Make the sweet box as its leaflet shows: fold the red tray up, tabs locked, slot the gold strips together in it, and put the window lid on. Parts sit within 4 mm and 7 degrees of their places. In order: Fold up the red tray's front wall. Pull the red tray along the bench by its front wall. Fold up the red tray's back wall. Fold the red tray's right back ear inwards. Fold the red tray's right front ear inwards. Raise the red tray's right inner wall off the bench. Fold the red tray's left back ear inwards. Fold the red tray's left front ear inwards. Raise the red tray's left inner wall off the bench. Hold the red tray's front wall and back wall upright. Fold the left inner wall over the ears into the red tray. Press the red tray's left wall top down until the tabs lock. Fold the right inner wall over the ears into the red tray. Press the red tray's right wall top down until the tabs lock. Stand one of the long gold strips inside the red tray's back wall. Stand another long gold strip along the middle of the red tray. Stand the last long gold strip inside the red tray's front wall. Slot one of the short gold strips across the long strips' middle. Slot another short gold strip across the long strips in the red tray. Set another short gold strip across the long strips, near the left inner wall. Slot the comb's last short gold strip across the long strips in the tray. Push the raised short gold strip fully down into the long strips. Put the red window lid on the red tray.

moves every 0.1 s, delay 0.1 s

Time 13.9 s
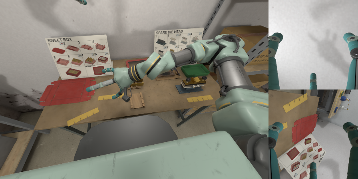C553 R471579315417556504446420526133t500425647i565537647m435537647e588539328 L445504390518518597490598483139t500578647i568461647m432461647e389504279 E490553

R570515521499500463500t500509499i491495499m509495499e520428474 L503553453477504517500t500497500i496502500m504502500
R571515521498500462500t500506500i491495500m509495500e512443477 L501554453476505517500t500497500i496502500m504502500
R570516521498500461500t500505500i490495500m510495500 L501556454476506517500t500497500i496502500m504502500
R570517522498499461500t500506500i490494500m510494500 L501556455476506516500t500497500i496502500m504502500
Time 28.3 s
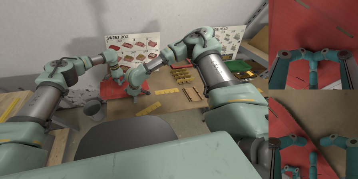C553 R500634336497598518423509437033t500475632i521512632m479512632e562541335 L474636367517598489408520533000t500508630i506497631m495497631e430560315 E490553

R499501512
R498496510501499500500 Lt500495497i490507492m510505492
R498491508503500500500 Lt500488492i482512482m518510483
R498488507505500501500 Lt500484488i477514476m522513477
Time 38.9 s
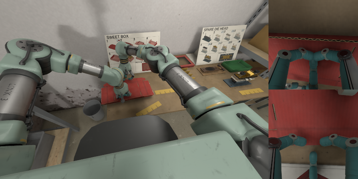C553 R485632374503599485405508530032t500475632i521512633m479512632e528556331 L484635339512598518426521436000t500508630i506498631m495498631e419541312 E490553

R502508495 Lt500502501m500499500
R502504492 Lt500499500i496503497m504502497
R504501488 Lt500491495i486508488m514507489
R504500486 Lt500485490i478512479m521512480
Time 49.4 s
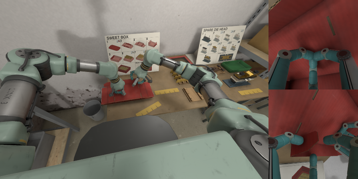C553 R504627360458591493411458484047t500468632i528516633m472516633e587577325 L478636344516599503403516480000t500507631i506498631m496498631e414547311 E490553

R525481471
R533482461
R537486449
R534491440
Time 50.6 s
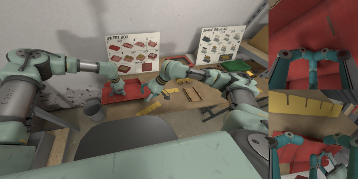C553 R519621326458590493411457484047t500468632i528516633m472516633e611573311 L478636345516599503403516480000t500507631i506498631m496498631e414547311 E490553

hold
R498506497
R495517491
R494523495
R497517509
R497508524
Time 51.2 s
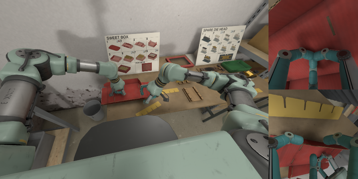C553 R518626324458590493411457484047t500468632i528516633m472516633e610577311 L478636345516599503403516480000t500507631i506498631m496498631e414547311 E490553

R492502533
R484500532
R475499527
R469499517
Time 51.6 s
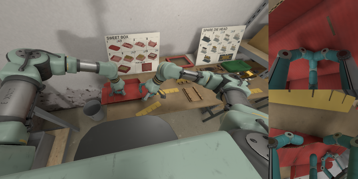C553 R516627333458590492411457484047t500468632i528516633m472516633e607577313 L478636345516599503403516480000t500507631i506498631m496498631e414547311 E490553

R466499507
R467499496
R471499488
R477499483
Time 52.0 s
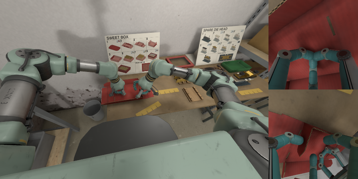C553 R505627336458591492411458484048t500468632i528516633m472516633e595579320 L478636344516599503403516480000t500507631i506498631m496498631e414547311 E490553

R483500481
R490500483
R494499488
R502499500
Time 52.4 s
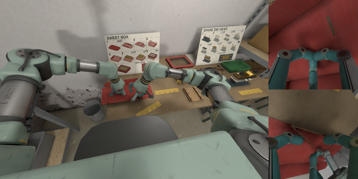C553 R499627330458591493411458484047t500468632i528516633m472516633e593580321 L478636344516599503403516480000t500507631i506498631m496498631e414547311 E490553

R510499515
R521500524
R531500524
R530496521
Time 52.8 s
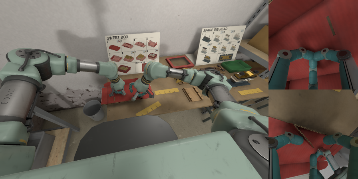C553 R503627334458591493411458484047t500468632i528516633m472516633e596578320 L478636344516599503403516480000t500507631i506498631m496498631e414547311 E490553

R522489522
R519483526
R529482532
R542490533501500495500
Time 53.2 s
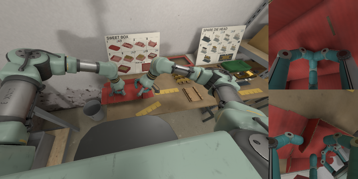C553 R511624342458590493411457484047t500468632i528516633m472516633e600574319 L478636345516599503403516480000t500507631i506498631m496498631e414547311 E490553

R550504530502500486500
R544518523503500481500
R534528516503500481500
R521527510502500486500
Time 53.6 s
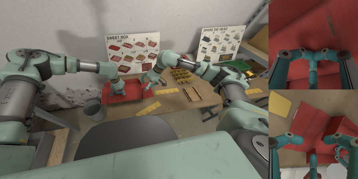C553 R525626351471595495406470483047t500468632i528516633m472516633e603571319 L478636345516599503403516480000t500507631i506498631m496498631e414547311 E490553

R511518505
R504508502
hold
hold
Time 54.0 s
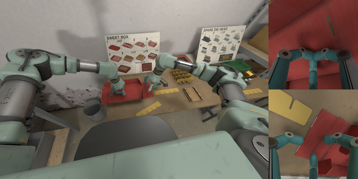C553 R530632353479598496404479483047t500468632i528516633m472516633e602572319 L478636344516599503403516480000t500507631i506498631m496498631e414547311 E490553

hold
R499506500
R498511499
R496512499
R495508499
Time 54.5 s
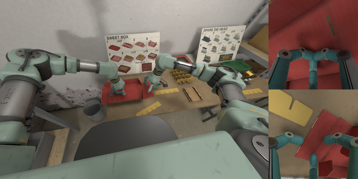C553 R530634353480598496404479483047t500468632i528516633m472516633e601573319 L478636344516599503403516480000t500507631i506498631m496498631e414547311 E490553

R492503499
R490501498
R489500498
R490499498
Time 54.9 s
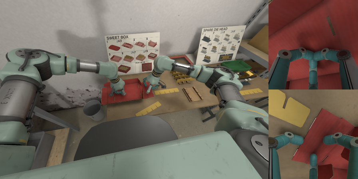C553 R527635353480598496404479483048t500468632i528516633m472516633e599574320 L478636344516599503403516480000t500507631i506498631m496498631e414547311 E490553

R491498499
R493496499500500501500
R494495499t500505500 L501511499
R495493499t500507499
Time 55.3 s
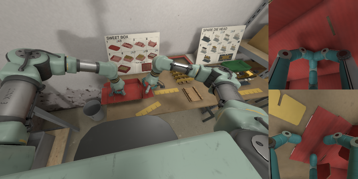C553 R526635352480598496404480483051t500463634i528516633m472516633e598573320 L477636345515599503403516480000t500507631i506498631m496498631e414547311 E490553

R495491499t500509498
R494490499t500510497
R493488499500500503500t500510497
R491487498499500504500t500511497
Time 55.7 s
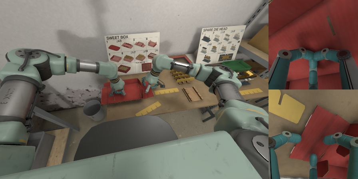C553 R525632352480598497404480483051t500463635i528516633m472516633e598572321 L477636344515599503403516480000t500507631i506498631m496498631e413547311 E490553

R490486498499500506500t500512496
R488487498499500506500t500513495
R487488497499500507500
R485490497498499507500t500513496
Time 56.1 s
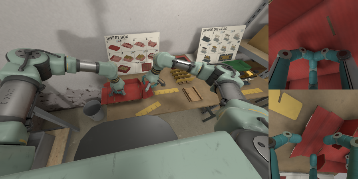C553 R524628352476597496404476483049t500466633i528516633m472516633e599570321 L477636345515599503403516480000t500507631i506498631m496498631e413547311 E490553

R485493497
R490495498499499504500t500503501e499506499
R504498501t500499502
R519503503t500497502
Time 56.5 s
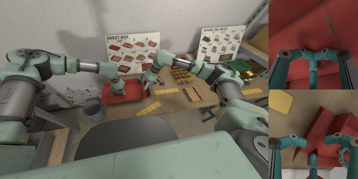C553 R520625351471595495406470483042t500476630i528516633m472516633e599571320 L478636344516599503403516480000t500507631i506498631m496498631e414547311 E490553

R528513505500500498500t500496502
R528521505500501495500t500494502
R519519503t500495501
Rt500496500
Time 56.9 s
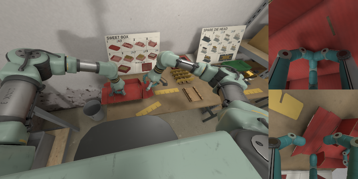C553 R528629353473596495405472483046t500471633i528516633m472516633e603573317 L478636344516599503403516480000t500507631i506498631m496498631e414547311 E490553

R503504501501500499500
hold
hold
hold
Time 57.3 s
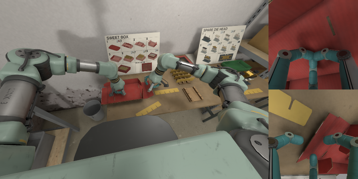C553 R530631353474597496405474483047t500468633i528516633m472516633e604573317 L478636344516599503403516480000t500507631i506498631m496498631e414547311 E490553

R495500499500500498500
R491500498500500496500
R487500498
R486499498
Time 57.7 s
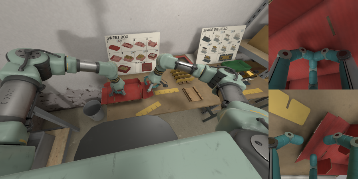C553 R528632353477597496404477483047t500468633i528516633m472516633e601573319 L478636344516599503403516480000t500507631i506498631m496498631e414547311 E490553

R488497498
R489493498
R489489498
R487486498
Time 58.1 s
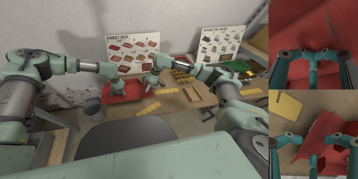C553 R524630352478597496404477483048t500468633i528516633m472516633e599572320 L478636344516599503403516480000t500507631i506498631m496498631e414547311 E490553

R485485497500500501500
R483484497
R482486497500500502500t500501500
R480487497
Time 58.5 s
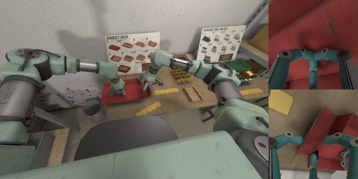C553 R520626351477597496404477483048t500468633i528516633m472516633e597571322 L478636344516599503403516480000t500507631i506498631m496498631e414547311 E490553

R478488496499500502500
R477489496499500502500
R477492496499500503500t500502499
R477494496
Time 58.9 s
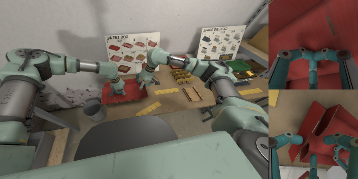C553 R512622350475597495405474483048t500468633i528516633m472516633e591569325 L478636344516599503403516480000t500507631i506498631m496498631e414547311 E490553

R477496496500500503500t500502499
R477497496500500503500
R479500496
R482502497
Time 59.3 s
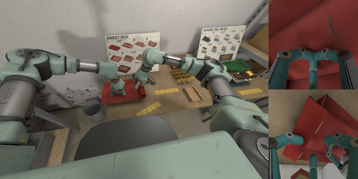C553 R505621349472596495406471483047t500469632i528516633m472516633e587569327 L478636344516599503403516480000t500507631i506498631m496498631e414547311 E490553

R488503498
R493500499
R493486499500500498500t500499501
R491472498500500497500
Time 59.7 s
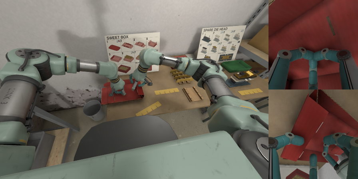C553 R502621348472596495406471483047t500470632i528516633m472516633e584569328 L478636344516599503403516480000t500507631i506498631m496498631e414547311 E490553

R492472498t500499502
R495482499500500498500
R499494500500500499500t500499501
hold
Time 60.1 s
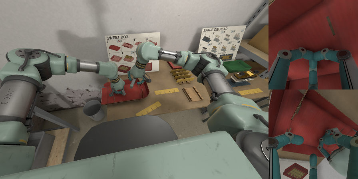C553 R500614348474597495405474483047t500468634i528516633m472516633e582563330 L478636344516599503403516480000t500507631i506498631m496497631e414547311 E490553

Rt500500499
hold
R500499500
Rt500503500i496498500m504498500 L501509499i475512477m522513477
Rt500504500m504497500 L501501499t500492493i484507486m513508486
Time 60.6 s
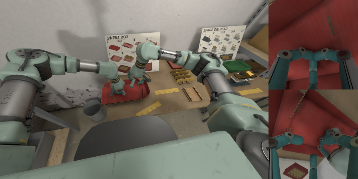C553 R500614348474597495405474483047t500468633i528516633m473516633e582563330 L478636344516599503403516480000t500507631i506498631m496497631e414547311 E490553

Ri495497500m504497500 L500489499t500509500i504496498m493496498
R499502499500500499500t500504500i496497500m504497500 L499467500t500522503i519487501m479488501
R498505498501500497500t500506500i496497500m504498500 L495445503501500498500t500521504i521486502m478487502
R497507496501500496500i495498500m504498500 L484437513502501494500t500516503
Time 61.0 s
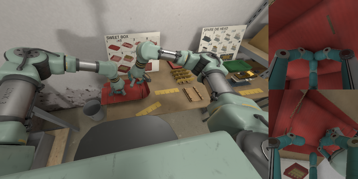C553 R499614347475597495405474483035t500474633i522512633m478513633e581563329 L478632343516599503403516480022t500521632i515491631m485491631e412541309 E490553

R496508496501500495500i495498500m504498500 L471445525502501490500
R496509498501500495500t500503500i495498500m504498500 L458463539502502485500
R495510499501500495500t500503500i496497500m504498500 L450481546503502482500
R496510500501500495500t500504500i496497500m504498500 L451504545503502483500t500500499e473539487
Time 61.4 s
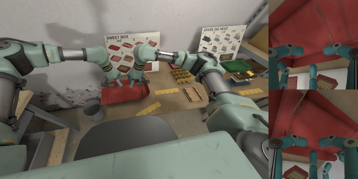C553 R498617347480598496404480483025t500479633i517510633m482510633e577563331 L469615353527596505406527482047t500532634i527484633m473484632e401540304 E490553

R496511499501500496500t500504500i496497500m504497500 L458521537503501486500e485542492
R498518498501500497500t500504500i495497500m504497500 L474522523503501491500e494532496
R500527498t500504500i495497500m504497500 L488514510
R501535498t500504500i495497500m505498500 L497504503
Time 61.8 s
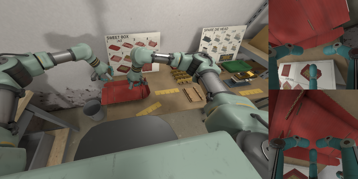C553 R498622346484599497403484483014t500484633i512507633m487507633e575566330 L457620364542591507411542484047t500532633i527484633m473484632e397551301 E490553

R501536499t500505500i495497500m505498500e496532493
R501529499t500505500i495497500m505498500e497526494
R500520499t500505500i495498500m505497500
R500514499t500505500m505497500
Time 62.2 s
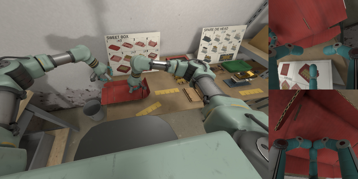C553 R498633346485599497403484483002t500489633i506503633m492505633e575574329 L457620365542590508411543485047t500532633i527484633m473484632e397551301 E490553

R500512498t500505499 L500499498
R500511499t500502498i496498497m503498497
R501512499t500506496i490495493m509495493
R501512499t500512491i482490484m517490484
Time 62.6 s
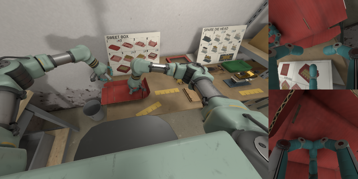C553 R497636347484599498403484483000t500492632i506503633m493504633e574575329 L457620365542590508411543485047t500532633i527484633m473484632e397551301 E490553

Rt500518486i475487475m524487475
Ri476486475
Ri476486476m524486476
hold
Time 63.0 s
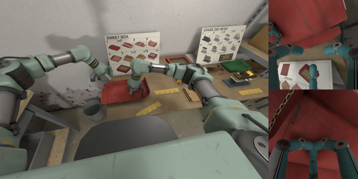C553 R497636347484599498403484483000t500494631i505503632m494503632e574576329 L456620365542590508411543485047t500532633i527484633m473484632e397552302 E490553

hold
hold
hold
L501499501
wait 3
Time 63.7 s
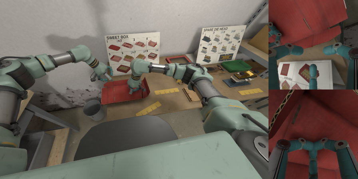C553 R497636347484599498403484483000t500494631i505503632m494503632e574575329 L457620366542590508411543485047t500532633i527484633m473484632e397552302 E490553

L502513506
L503523508499499500500
L503524498
L502514483
L504504470
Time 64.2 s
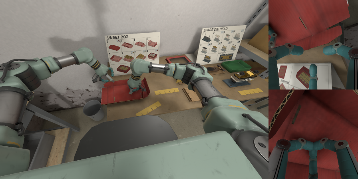C553 R497636347484599498403484483000t500494631i505503632m494503632e574575329 L457627367542590507411543484047t500532633i527484633m473484632e398556302 E490553

L511500466
L521499470e494490497
L529499477e504493503
L533499488e514495510
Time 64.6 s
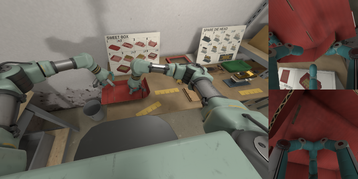C553 R498636348485599498403484483000t500494631i505503632m494503632e574575329 L461627357542590508411543483047t500532633i527484633m473484632e395553300 E490553

L535500497t500499499
L532500508
L527500515
L520499519
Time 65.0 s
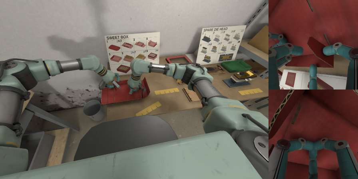C553 R497636348484599498403484483000t500494631i505503632m494503632e574575329 L472627356542591507411542483047t500531632i527484633m473484632e401553305 E490553

L514499518
L508499514
L502499506
L494499492
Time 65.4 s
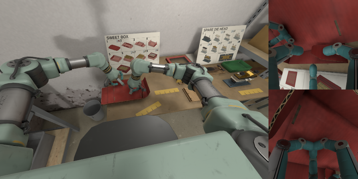C553 R497636347484599498403484483000t500494631i505503632m494503632e574575329 L476627362542591507411542483047t500531632i527484633m473484632e406554307 E490553

L484499479
L473499476
L467498478
L474492478
